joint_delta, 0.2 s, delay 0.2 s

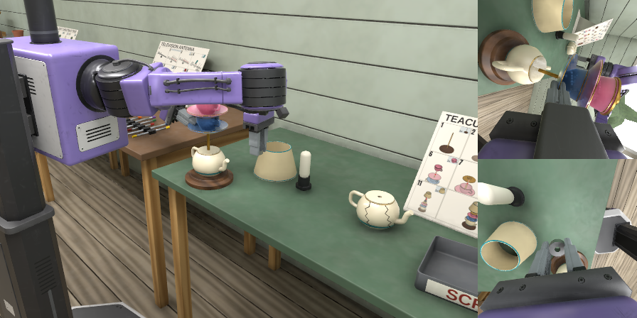R joints 104 69 68 110 -60 -96 -23, 471 -319 144, 0 0 -100, -100 -3 0, 29. L joints 81 39 79 111 114 17 -139, 444 -89 184, 8 -91 -40, 3 -40 91, 4. Torso joints 696. Base. Camera -458 -942 594, 74 55 -40, 60 -80 0

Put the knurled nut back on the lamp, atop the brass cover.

R542507524505567426333487 L416494526469499498431496 B500500500
